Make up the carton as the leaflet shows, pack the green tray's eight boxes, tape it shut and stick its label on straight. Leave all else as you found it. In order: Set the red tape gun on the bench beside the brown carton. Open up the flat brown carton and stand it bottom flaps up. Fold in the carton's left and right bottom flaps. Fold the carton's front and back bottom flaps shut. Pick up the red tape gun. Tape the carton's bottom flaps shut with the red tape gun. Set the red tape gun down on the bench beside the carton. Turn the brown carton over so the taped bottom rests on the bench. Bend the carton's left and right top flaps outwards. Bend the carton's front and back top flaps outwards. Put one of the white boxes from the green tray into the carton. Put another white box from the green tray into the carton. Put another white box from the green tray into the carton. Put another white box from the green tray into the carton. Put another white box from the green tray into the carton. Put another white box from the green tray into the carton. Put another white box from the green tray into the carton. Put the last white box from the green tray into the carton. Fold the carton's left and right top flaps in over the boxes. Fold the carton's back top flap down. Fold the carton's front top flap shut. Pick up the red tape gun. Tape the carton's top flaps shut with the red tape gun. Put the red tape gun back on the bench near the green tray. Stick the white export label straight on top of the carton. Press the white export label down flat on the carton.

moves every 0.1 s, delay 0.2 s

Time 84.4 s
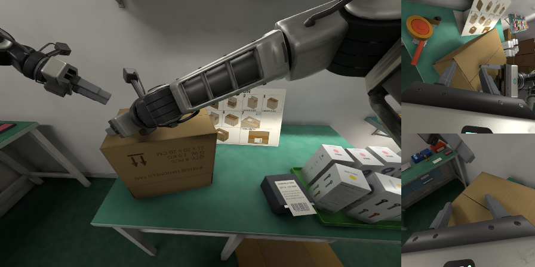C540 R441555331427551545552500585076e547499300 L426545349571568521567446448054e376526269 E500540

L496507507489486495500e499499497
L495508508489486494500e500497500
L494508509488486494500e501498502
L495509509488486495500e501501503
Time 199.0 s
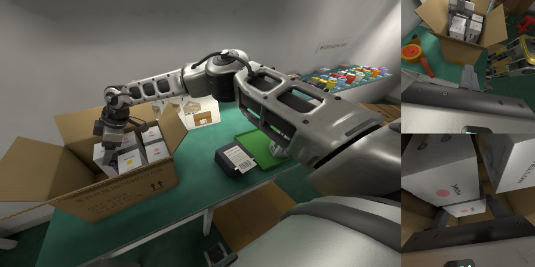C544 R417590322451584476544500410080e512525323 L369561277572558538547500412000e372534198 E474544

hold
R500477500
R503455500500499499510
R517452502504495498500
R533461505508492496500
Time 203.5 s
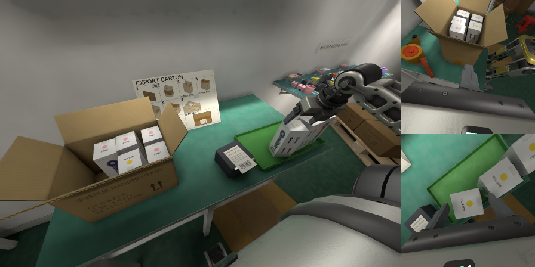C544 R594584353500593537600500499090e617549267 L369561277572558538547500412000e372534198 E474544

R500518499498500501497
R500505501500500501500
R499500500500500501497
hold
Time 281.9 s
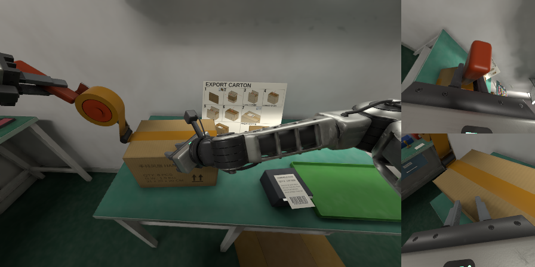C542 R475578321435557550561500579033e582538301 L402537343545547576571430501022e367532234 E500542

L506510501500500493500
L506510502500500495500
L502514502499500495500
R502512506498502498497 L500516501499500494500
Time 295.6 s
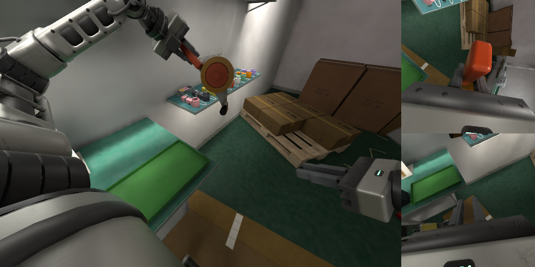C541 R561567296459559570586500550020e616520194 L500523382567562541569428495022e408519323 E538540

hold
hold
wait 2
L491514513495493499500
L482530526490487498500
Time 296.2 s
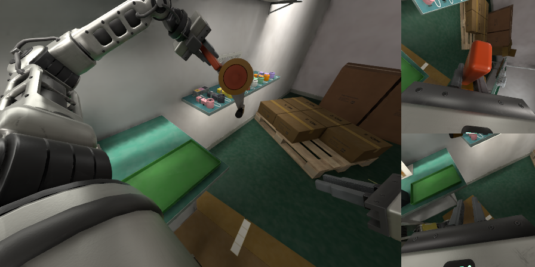C540 R566567291464559572590500544020e613520186 L510523381570562536569428491022e415519329 E542540

L478536530488485497500
L477533528488485496500
L477531526488486495500
L477530525487486495500
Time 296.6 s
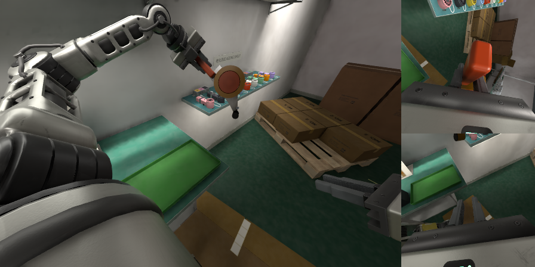C540 R566567291464559572590500544020e613520186 L504534390564565540568427510022e413522328 E542540

L477528523488486494500
L477527521489487493500
L475526519488487492500
L475525517488487492500
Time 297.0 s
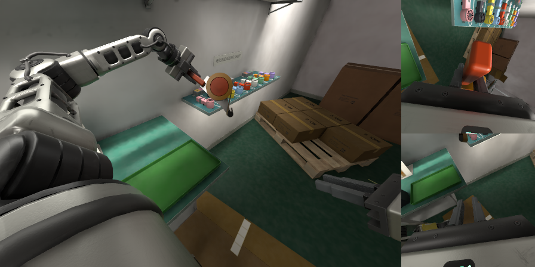C540 R566567291464559572590500544020e613520186 L494548402560569541558427537022e412525328 E542540

L474523515489486492500
L473522512489486491500
L473522510489487491500
L473521508489488491500
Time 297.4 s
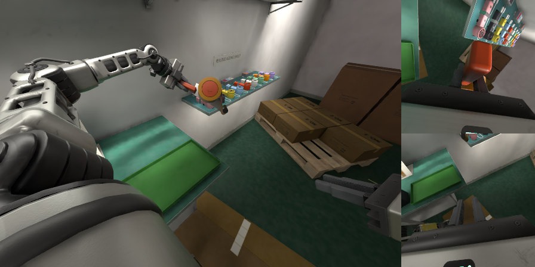C540 R566567291464559572590500544020e613520186 L483560410559570541540431561022e411527327 E542540

L472520505490487491500
L470520503490486491500
L470520500489487491500
L469519498489487491500
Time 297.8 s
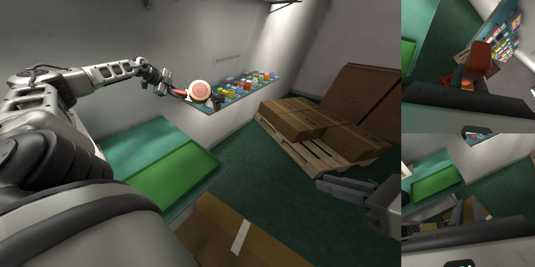C540 R566567291464559572590500544020e613520186 L470570414559569541517439577022e409529325 E542540

L468520496490487491500
L467520494490487491500
L467520491490487492500
L466521489490486492500e489506486
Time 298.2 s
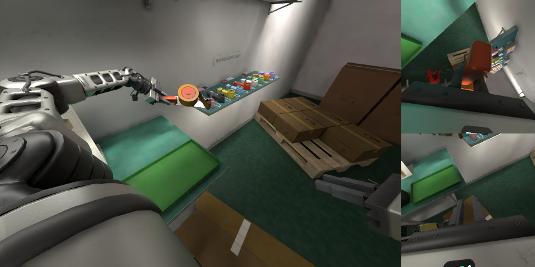C540 R566567291464559572590500544020e613520186 L456580414559569542493453588022e405531322 E542540

L465522487490486492500e489507485
L465523486490486493500e490507486
L466525484491486493500
L467527483491486493500
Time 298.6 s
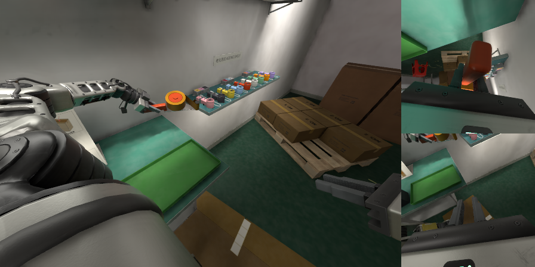C540 R566567291464559572590500544020e613520186 L441590410557570543469469590022e401533317 E542540

L467530482490486494500
L468533483490485495500
L472537485490486495500e503499503
L476539487491487496500e510496515
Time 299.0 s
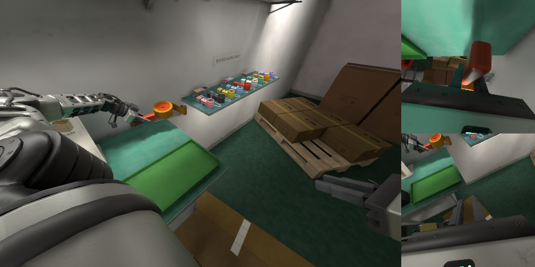C540 R566568291464559572590500544020e613520186 L426603403553572544448487584022e397535312 E542540

L485531492495491498500e513496519
L494521498
L500516501
L501514501
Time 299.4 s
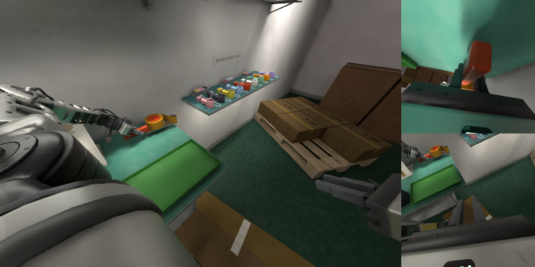C540 R566567291464559572590500544020e613520186 L415620397548576544432500573022e401534317 E542540

L500509500
L500503500501500500532
L500501500
hold
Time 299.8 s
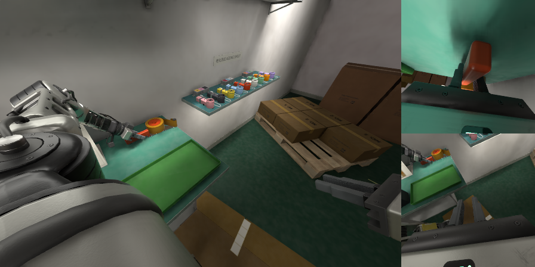C540 R566567291464559572590500544020e613520186 L415626398549575545432500574022e408535324 E542540

hold
hold
hold
hold
hold
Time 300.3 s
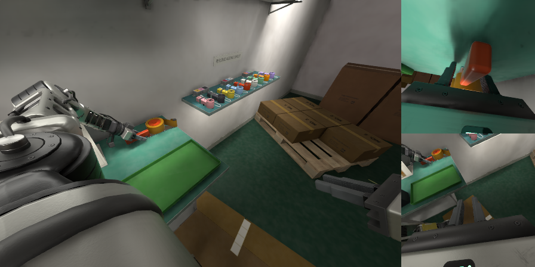C540 R566567291464559572590500544020e613520186 L415626398548576545432500573054e408535324 E542540

hold
L499499499
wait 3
L501488500
L501474499
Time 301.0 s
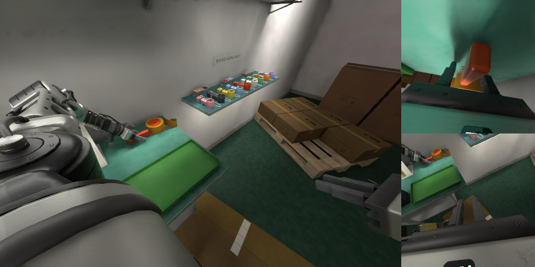C540 R566567291464559572590500544020e613520186 L415626397548576545432500573054e407535324 E542540

Re499500500 L500468499e478491475
L500469502500500499500
L508474509503503494500
L518477517507507488500
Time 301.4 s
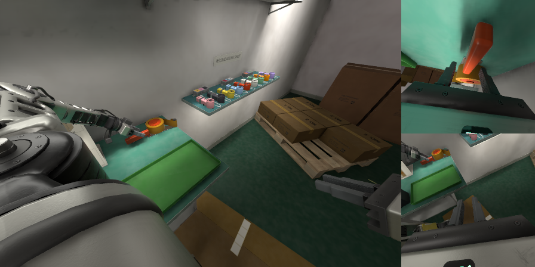C540 R566567291464559572590500544020e613520187 L415617398548575545432500573054e400533316 E542540

L522479519508509486500
L524479519509509486500
L527478519509510486500e525509523
L531478518508511488500e527515522
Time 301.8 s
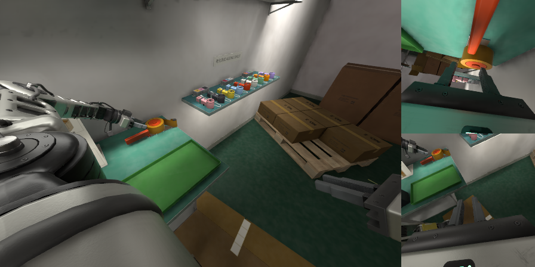C540 R566568291464559572590500544020e613520186 L421607403562564545439504579054e402533319 E542540

L536476517505513493500e526513520
L540476516502514499500e528509519
L536474515500513507500e523497516
L527473513497510513500e518487511
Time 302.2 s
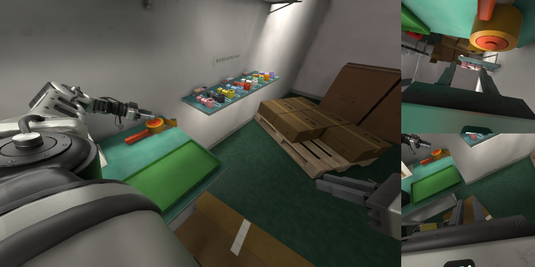C540 R566567291464559572590500544020e613520186 L435596411579548539454504589054e414538329 E542540

L518468511496507516500e513482509
L513464509496506517500
L507461507496504514500
L504463504497502511500
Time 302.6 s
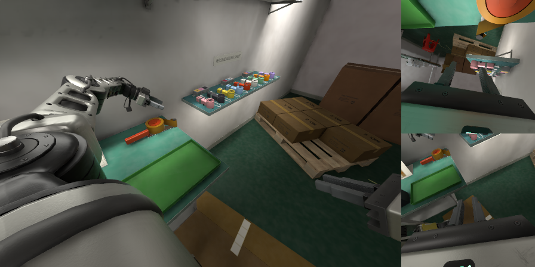C540 R566567291464559572590500544020e613520186 L448584417575561524469501595054e422534335 E542540

L502474502498501507500
L501485501499501504500
L500495501
hold
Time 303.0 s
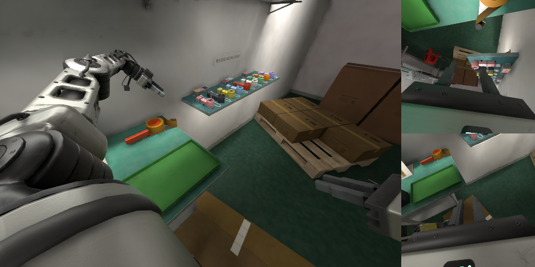C540 R566567291464559572590500544020e613520187 L450568419564574518473500596054e429526338 E542540

hold
hold
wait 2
B500500505
B500500519
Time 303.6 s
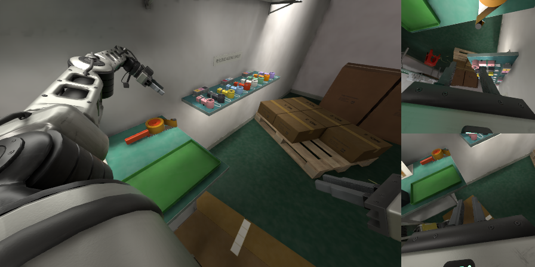C540 R566567291464559572590500544020e613520186 L450567419563575518473500596054e431525338 E542540

L499500500 B500500534
R499500501 L498500500 B500500541
B500500536
R500500500 B500500520
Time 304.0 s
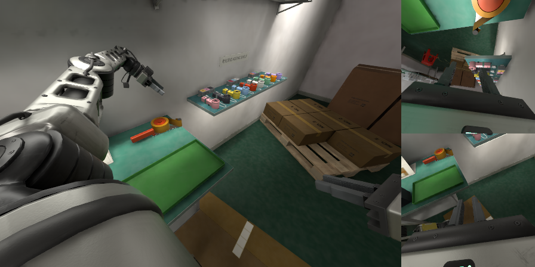C540 R566567291464559572590500544020e613520186 L450567419563575518473500596054e430525338 E542540

R501500499 L502500500
hold
L501500500
hold
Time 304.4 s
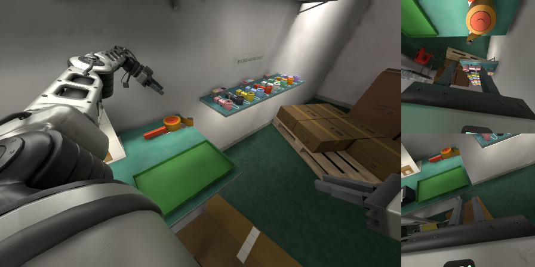C540 R566567291464559572590500544020e613520186 L450567419563575518473500596054e431525338 E542540

hold
B499500500
B493500500
B484500501
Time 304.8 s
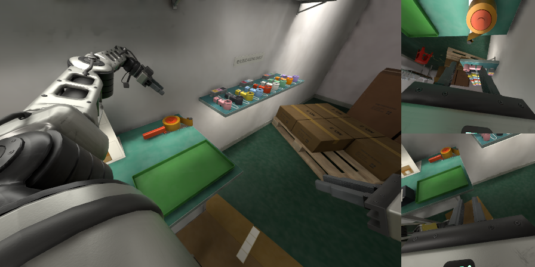C540 R566567291464559572590500544020e613520186 L450567419563575518473500596054e430525338 E542540

B474500502
L499499499 B464500502
B456500502
B449500503
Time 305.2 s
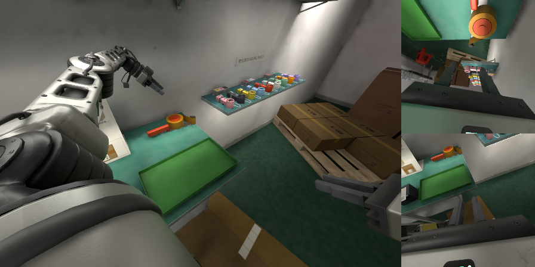C540 R566567291464559572590500544020e614520188 L450567419563575518473500596054e432525340 E542540

B443500504
B438500504
B435499503
B434499503
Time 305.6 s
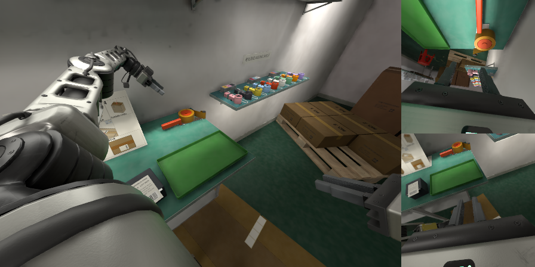C540 R566567291464559572590500544020e615520189 L450567419563575518473500596054e433525341 E542540

B434500504
B435500504
B438500503
B443500503
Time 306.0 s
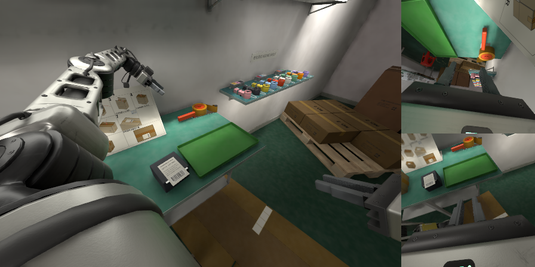C540 R566567291464559572590500544020e616520189 L450567419563575518473500596054e433525341 E542540

B449500503
B456500503
B464500502
B473500502
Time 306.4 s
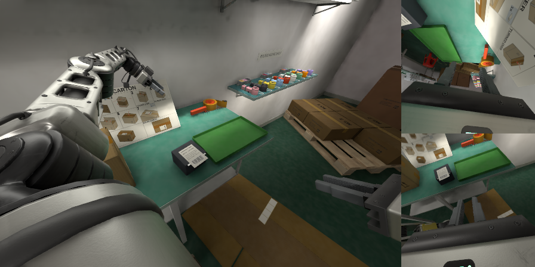C540 R566567291464559572590500544020e615520188 L451567419563575518473500596054e432525341 E542540

B482500501
hold
hold
hold
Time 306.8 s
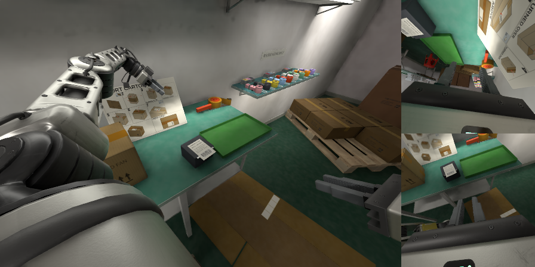C540 R566567291464559572590500544020e614520187 L451567419563575518473500596054e431525339 E542540

hold
hold
hold
hold
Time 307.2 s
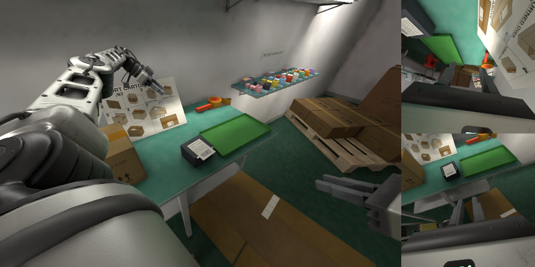C540 R566567291464559572590500544020e613520186 L450567419563575518473500596054e431525339 E542540

B500500501
B500500506
B500500514
B499500523
L499500500 B499500532
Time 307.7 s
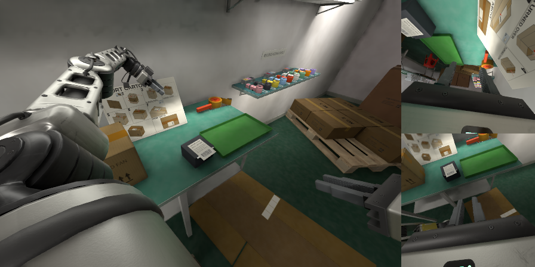C540 R566567291464559572590500544020e613520186 L450567419563575518473500596054e430525338 E542540

L498500500 B499500540
R499500501 B498500547
B498500553
L499499499 B498500559
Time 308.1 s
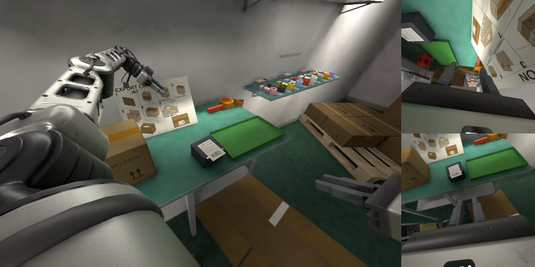C540 R566567291464559572590500544020e613520186 L450567419563575518473500596054e431525339 E542540

B498500564
L499500500 B498500569
B497500574
B497500577
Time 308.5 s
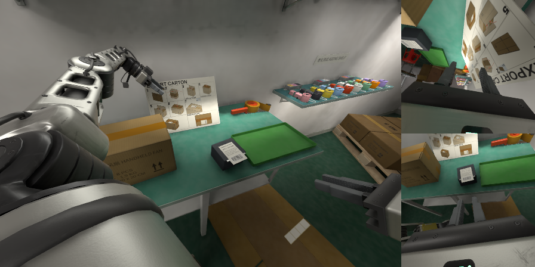C540 R566567291464559572590500544020e613520187 L450567419563575518473500596054e430525338 E542540

B497499579
L500500499 B498499580
B498500580
B497500579
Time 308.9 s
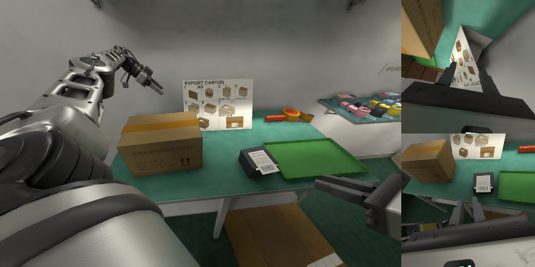C540 R566567291464559572590500544020e613520187 L450567419563575518473500596054e431525339 E542540

B497500578
B498500576
B498500573
B498500569
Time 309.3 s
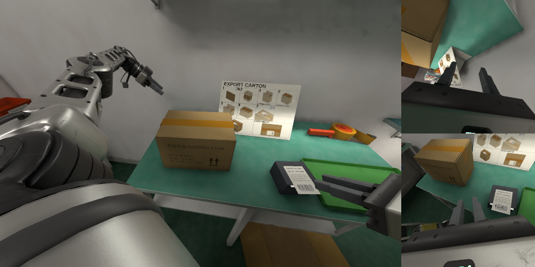C540 R566567291464559572590500544020e613520187 L450567419563575518473500596054e430525338 E542540

L500500500 B498500564
B498500558
B498500552
L501500500 B498500545
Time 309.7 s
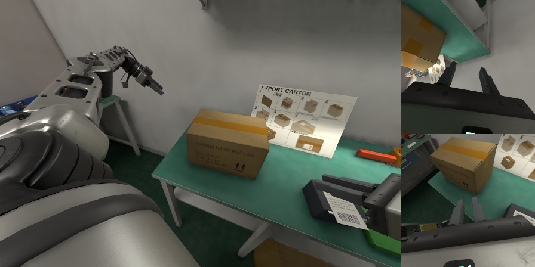C540 R566567291464559572590500544020e613520187 L450567419563575518473500596054e430525338 E542540

B498500538
L501500500 B499500530
R501500499 B500500521
L502500501 B500500513
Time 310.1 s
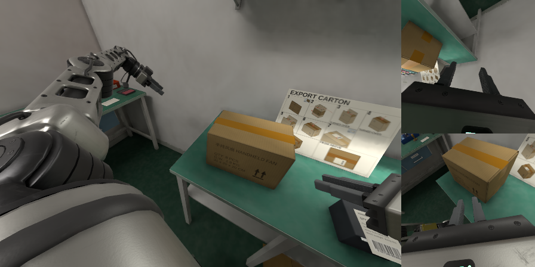C540 R566567291464559572590500544020e613520187 L450567419563575518473500596054e430525338 E542540

hold
L501500500
hold
hold
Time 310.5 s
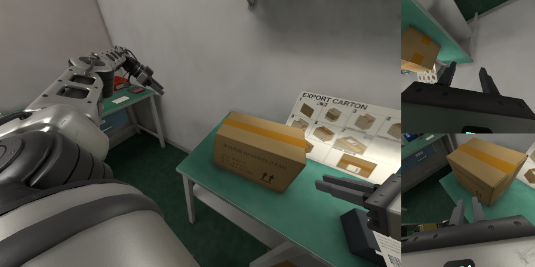C540 R566567291464559572590500544020e613520186 L450567419563575518473500596054e431525339 E542540

hold
E493500
E470500
E437500
E404500
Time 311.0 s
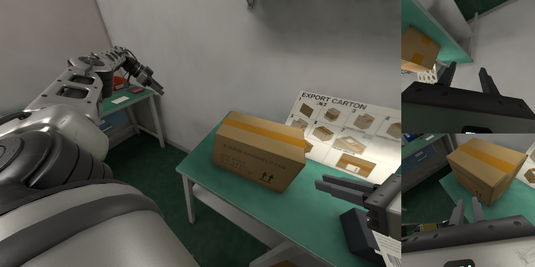C540 R565567292464559572589500545020e613520187 L449567419563575518473500596054e430525338 E542540

E381500
E371500
E378500
E400500
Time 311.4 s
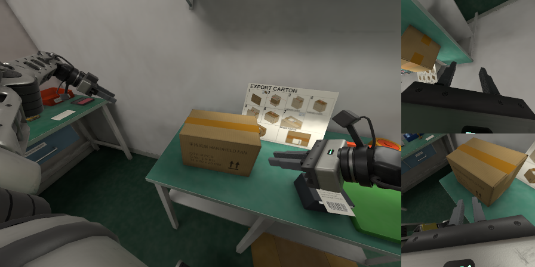C540 R540567311441559555568500573020e621520230 L387567390553575539441500581054e397525308 E521540

E435500
hold
hold
hold
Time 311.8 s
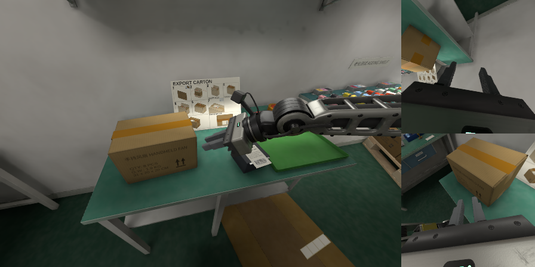C540 R499567322423559523528500596020e608520286 L326567324530575559411500546054e372525255 E495540

hold
hold
hold
R509514501492502501504 L512500508498504501460
R517528502485503502500 L523501515496509502460
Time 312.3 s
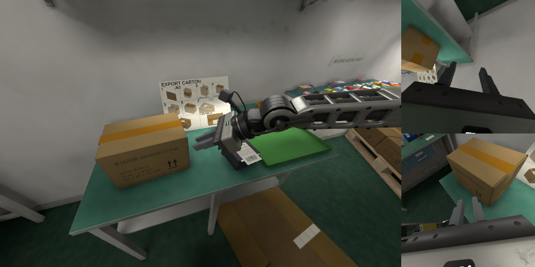C540 R494567322422559519524500597020e605520291 L322567316527575560409500542054e371525249 E492540

R521530504483505504500 L526499517495510503460
R520527504484506505500 L525498515495510503500
R519524503485506507500 L523498512495509502500
R518521503486507510500 L522498511496509502500
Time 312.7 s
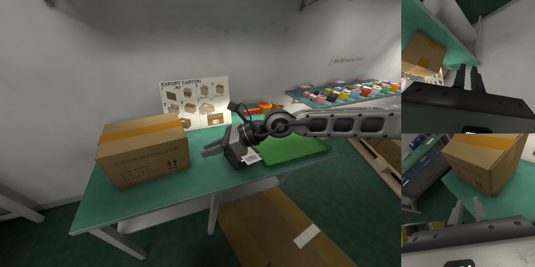C540 R502578323420559511529521593024e608527288 L332567322531580552415499552000e371523249 E492540

R518519504488508511500 L522497510497509502500
R517516504490509512500 L521497509497508502500
R516513503491509513500 L520497507497508502500
R516512503492510513500 L520496507498508502500
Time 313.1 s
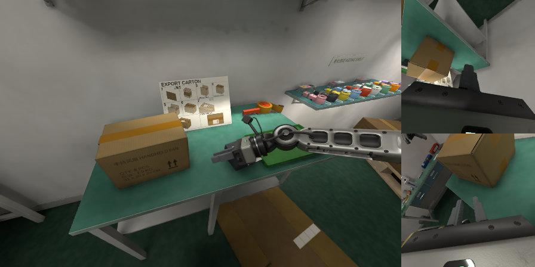C540 R510587324413548510534544583024e613537281 L341566327535584542423500564000e373520252 E492540

R516511503493511513500 L519497506498507502500e500499500
R515509502494512513500 L518497505498507502500e500501500
R515508502495512513500 L517497504498507502500
R516508502496512513500 L518497504499507502500
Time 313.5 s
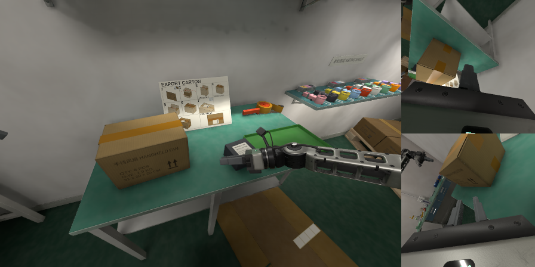C540 R517592326407531520536560571024e617546272 L350564329537586535431500572000e373518252 E492540

R517507502496513512500 L518497504499507502500
R516506501497514512500 L518497503499507502500
R516505501497514512500 L518498502499507502500
R517505501496514511500 L518498502500506502500
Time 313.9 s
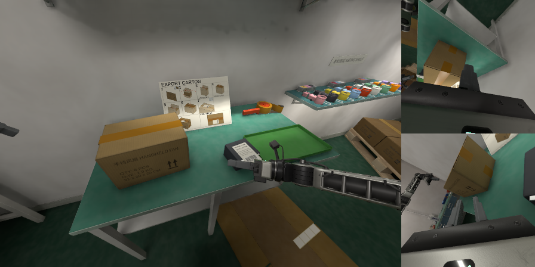C540 R524595327408515537536571560024e619552263 L358563331537588529439499579000e373517252 E492540

R517504500496515511500 L519498502500506502500
R517504499496515511500e501507484 L519498502500506502500
R518505500495515510500e501505486 L520499502500506502500
R518504500495515509500e501504486 L521499502501507502500
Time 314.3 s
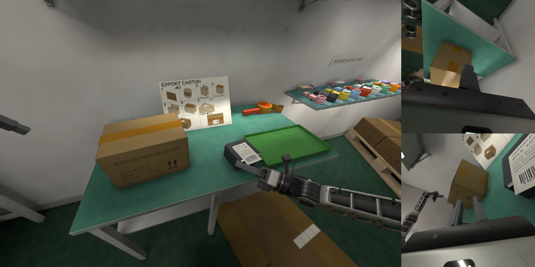C540 R532597327417502556535581548024e620556254 L367562332537590525447498585000e373516251 E492540

R518503498494515509500 L521499501501507501500
R519503498493515509500 L522500501501507501500
R519504498492515508500 L524501501501507502500
R519505498491514507500 L525500501502507502500
